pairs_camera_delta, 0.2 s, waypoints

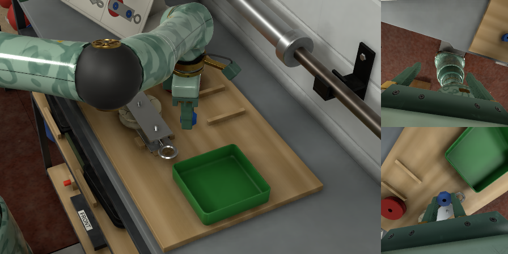R -5 -21 1238, 0 73 68, -7 68 -73, 31. L -389 -317 1401, -2 74 67, 50 58 -64, 110. Camera 909, 2 -74 -67

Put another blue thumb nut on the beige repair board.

R: position x=+32 y=+19 z=+11 rotation rx=+0.3 ry=+4.8 rz=+3.6 grip=-30 | L: position x=+0 y=+0 z=+0 rotation rx=+0.0 ry=+0.1 rz=-0.1
